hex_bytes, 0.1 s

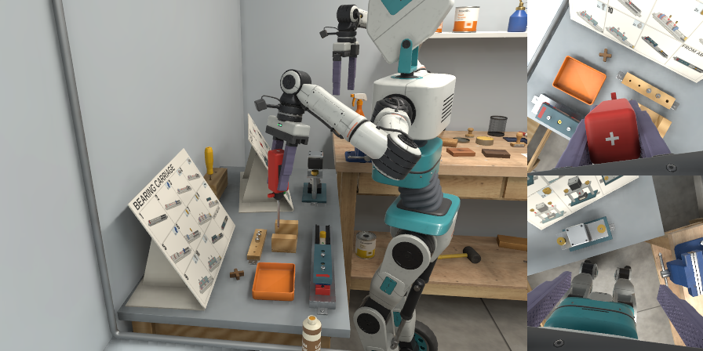R 292 236 1557, 0 100 0, 54 0 84, 128. L 29 394 1015, -18 98 -10, -50 0 87, 42. Base. Camera 623, -1 34 94, 100 2 0

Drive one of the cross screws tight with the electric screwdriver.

8008008008008008000007986DD7F5800800800C01800800800
